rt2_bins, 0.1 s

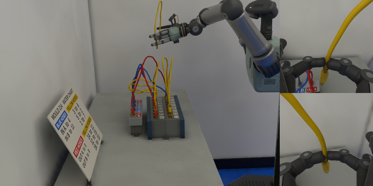R 661 -175 455, 98 0 -19, 0 -100 0, 0, tips 0 -10 127, 23 77 145, 0 7 129, -23 78 145. L 661 51 457, 98 -1 -20, 0 -100 0, 0, tips 0 9 127, 23 -78 145, 0 -8 130, -23 -78 145. Base. Camera 437 1920 726, 16 -94 -30, -99 -15 -5

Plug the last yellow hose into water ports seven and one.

0 128 128 128 128 128 128 255 128 128 128 128 128 128 128 128 128 128 128 128 128 128 128 128 128 128 255 128 128 128 128 128 128 128 128 128 128 128 128 106 139 132
